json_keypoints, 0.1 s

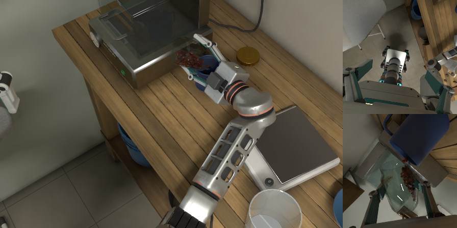R 747 -383 140, 83 55 -10, -40 46 -79, 76. L 343 -16 454, 0 0 -100, 0 -100 0, 144. Camera 4 -347 926, 56 2 -83, 0 -100 -3
{"right": {"points": [647.6, -449.2, 152.0, 766.3, -405.1, 177.6, 727.7, -361.0, 102.1]}, "left": {"points": [342.7, -16.2, 574.3, 343.0, -98.5, 454.4, 342.8, 65.5, 454.1]}}

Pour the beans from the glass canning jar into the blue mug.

{"right": {"points": [649.6, -454.1, 151.4, 766.8, -409.3, 173.9, 730.7, -365.0, 109.8]}, "left": {"points": [342.7, -16.2, 574.3, 343.0, -98.4, 454.4, 342.8, 65.6, 454.1]}}
